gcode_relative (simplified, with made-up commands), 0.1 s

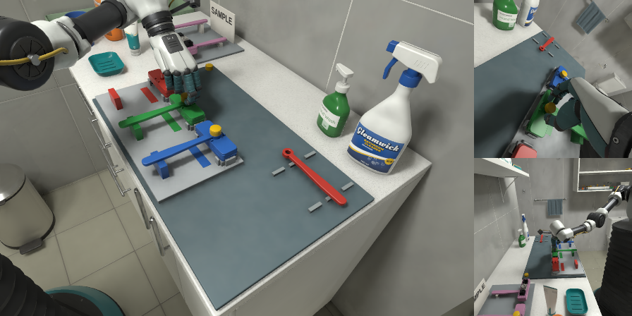R 568 -306 85, 0 0 -100, -53 -85 0, 27, tips 15 26 124, 24 68 125, 6 68 126, -10 40 64, -22 40 57. Base. Camera 43 -618 485, 66 22 -71, 35 -93 4

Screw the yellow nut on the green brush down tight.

G91 G1 X-0.5 Y0.0 Z0.8 A0.1 B0.1 C9.3 S27.3
M100 (ring) 0.0 0.1 1.7
